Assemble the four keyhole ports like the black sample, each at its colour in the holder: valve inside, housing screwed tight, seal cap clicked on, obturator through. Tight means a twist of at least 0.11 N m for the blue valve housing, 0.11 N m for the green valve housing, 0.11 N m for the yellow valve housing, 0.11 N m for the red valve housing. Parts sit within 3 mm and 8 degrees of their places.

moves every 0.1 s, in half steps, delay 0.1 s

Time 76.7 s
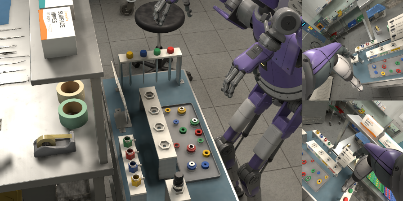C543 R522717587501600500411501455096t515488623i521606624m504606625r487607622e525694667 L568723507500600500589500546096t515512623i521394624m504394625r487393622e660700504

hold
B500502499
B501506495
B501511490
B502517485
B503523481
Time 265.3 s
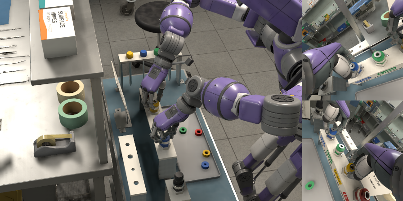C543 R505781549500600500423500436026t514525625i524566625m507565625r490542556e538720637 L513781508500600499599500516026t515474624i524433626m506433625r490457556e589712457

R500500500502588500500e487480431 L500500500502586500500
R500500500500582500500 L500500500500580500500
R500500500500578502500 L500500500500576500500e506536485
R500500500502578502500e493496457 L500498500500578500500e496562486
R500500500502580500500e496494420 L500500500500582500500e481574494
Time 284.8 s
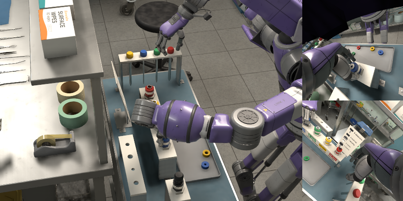C543 R522757603500600500416500446040t515519624i524574625m506574626r491541566e578725684 L513783508500600500448500415039t515480625i524426625m507426625r490460566e567735472

R527474589502420498500
R523478574500434498500
R517486552500454498500
R507494527502474498500 L500500500500502500500
R503498510
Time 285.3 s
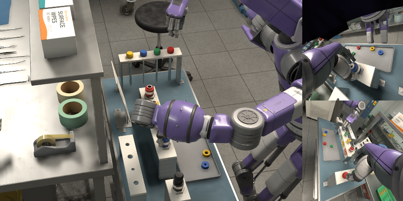C543 R528751622499600499459499409040t515519624i524574625m506574626r491541566e587732688 L513783508500600500448500415039t515480625i524426625m507426625r490460566e567734472

hold
hold
Lt500497500i500503500m500502500
Lt500494500i500505500m500505500
Li500505500
Lt500498500i500505500m500505500
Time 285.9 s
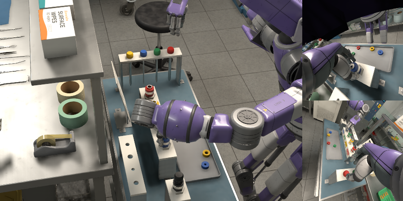C543 R528751622500600500460500408040t515519624i524574625m506574626r491541566e587732688 L513783508500600500447500415033t515477625i524430625m507429625r490460566e567734472

Lt500500499i500505500m500505500
L500500500i500505500m500505500
Li500506500m500505500
Li499500500m500503500
Lt501490498i499504498m500503498r500500499
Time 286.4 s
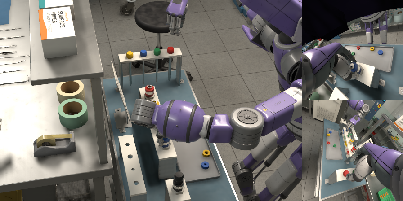C543 R528751622500600500460500408040t515519624i524574625m506574626r491541566e587732688 L513783508500600500447500415028t515478624i524435626m507435626r490460566e567734472

Lt502480496i498508497m499507497r500500497
Lt502473492i498513496m499511495
Lr500500497
Li498514496m500512495r500500497
hold
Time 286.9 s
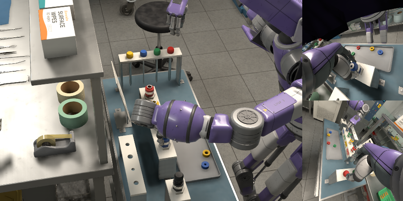C543 R528751622500600500460500408040t515519624i524574625m506574626r491541566e587732688 L513783508500600500447500415024t515475624i524435625m506435625r490460563e567735472

Lr500500497
hold
Lr500499497
L500500500500496500500
L500500500500480500500
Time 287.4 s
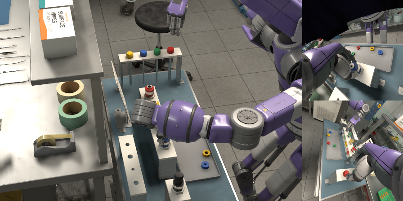C543 R528751622500600500460500408040t515519624i524574625m506574626r491541566e587732688 L513783508500600500448500414024t515475624i524435625m506435625r490459558e567735472

L500500500500466500500r500499498
R500500500 L500500500500462500500
L500500500500464500500
L498500500500478500500
hold
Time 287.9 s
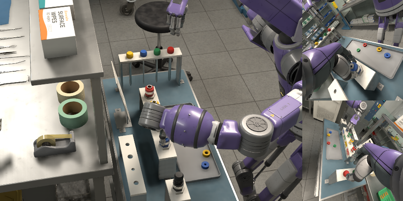C543 R528751622500600500460500408040t515519624i524574625m506574626r491541566e587732688 L513783508500600500474500403024t513475624i524436625m507435625r490458556e573735465

hold
L500500500500496500500
L500500500500476500500t504479494i498511496m499510496r500499500e520492481
L500500500500450502500t503482496i498510497m499509497
L500500498500424502500t503484496i498509497
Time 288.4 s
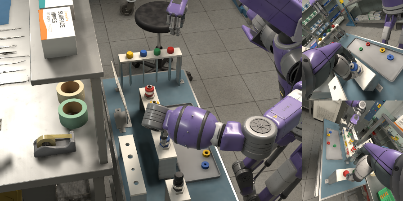C543 R528751622500600500460500408040t515519624i524574625m506574626r491541566e587732688 L513783508500600500493500400025t515475624i524436625m506435625r490457556e577734461

L500500498500408500500t502485497i498508498m500507498e564482450
L500500498500402500500t502486497
L500500500500402500500t501487497i499508498m500506498
L502500500500408500500
L502500500500414502500t501488498i499508498
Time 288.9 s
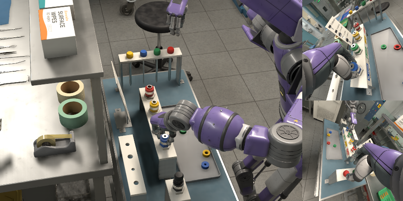C543 R528751622500600500460500408040t515519624i524574625m506574626r491541566e587732688 L513782508501600499571499430025t514475624i524435626m506435625r490457556e591728451

L502502500500418502500
L502502500500418500500
L502502500500416500500i499507498
L500502498498410498500t503489497
L500502500498402498500e448480537
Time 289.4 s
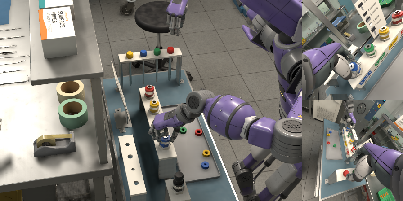C543 R528751622500600500460500408040t515519624i524574625m506574626r491541566e587732688 L513782508500600501600500498025t514475625i524435626m506435625r490457556e590724453

L502502500498396500500
L502502500498396500500e429484559
L500502500498398498500
L502500502498396498500e428492573
L502500502498396498500
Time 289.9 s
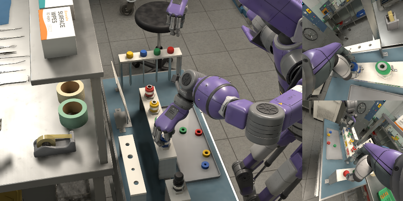C543 R528751622500600500460500408040t515519624i524574625m506574626r491541566e587732688 L513782507499600501560500580025t515475624i524435626m506435625r490457556e573720467

L502502502498396496500e442478584
L502502502498398496500e455454588
L500500504498400498500e462460585
L500500504498398498500e469478576
L500500502500398498500e473502560
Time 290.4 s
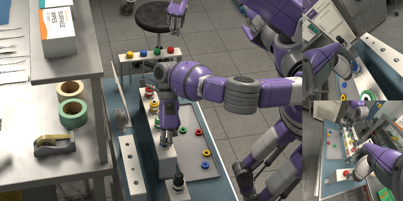C543 R528751622500600500460500408040t515519624i524574625m506574626r491541566e587732688 L513782507500600500472500596025t516475624i524435626m506435625r490457556e562713488

L500500502500410500500e478504549
L500500502500430500500
L499498504500460498500t500489498
L499500504500486498500
hold
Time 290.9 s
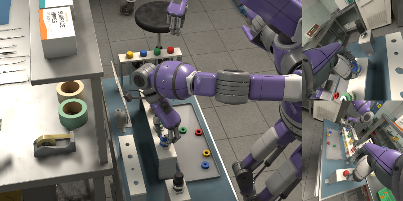C543 R528751622500600500460500408040t515519624i524574625m506574626r491541566e587732688 L513782507500600500427500569025t515475624i524435626m506435625r490457556e558715495

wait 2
Lt500494499i499504499m500503499
Lt500499500i500501500m500501500
L500500502500506500500t500501500i500499500m500499500
L500500502500514500500t500502500i500498500m500499500
L500502500502534500500t500502500i500498500m500498500
L500500500500556500500t500503500i500498500m500497500e512474486
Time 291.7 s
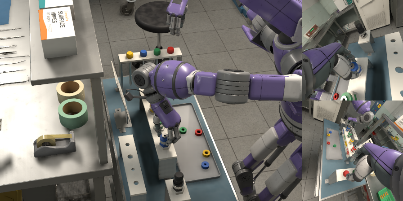C543 R528751622500600500460500408040t515519624i524574625m506574626r491541566e587732688 L513782508500600499433500574029t515477624i525433626m506433626r490457556e559714494

L500498500500580500500t500505500i499492500m500492500r500501503
L500498500500600500500t500502500i499494500m500494500r500501505e530462464
L500500500500608498500r500501505
L500498500500606500500r500501506e542470446
L500498500500606500500r500501505
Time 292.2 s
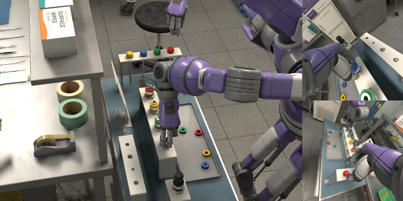C543 R528751622500600500460500408040t515519624i524574625m506574626r491541566e587732688 L513782508500600500509500600039t515480624i524426626m506426626r490458561e567706484

L502500500500608500500r500501504
L502500500500608500500e560518412
L502500500502608500500
L500500498502606498500
L500498498500608500500
